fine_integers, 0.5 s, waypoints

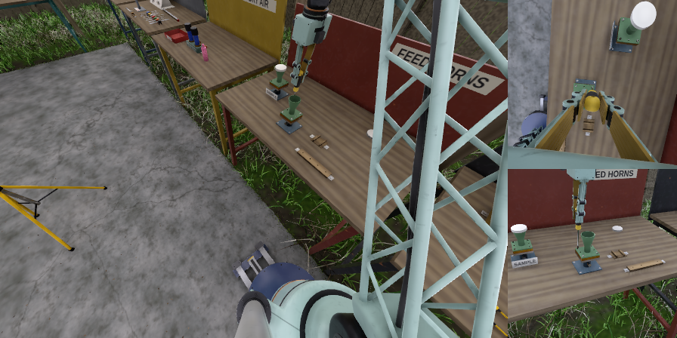R 883 421 258, 2 4 -100, 89 -46 0, 30. Camera 42 241 710, 49 25 -84, 45 -89 0
88328,42138,25830,-26586,-16219,-591,3048

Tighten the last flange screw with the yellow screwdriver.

88330,42162,25528,-30086,-8590,-693,30
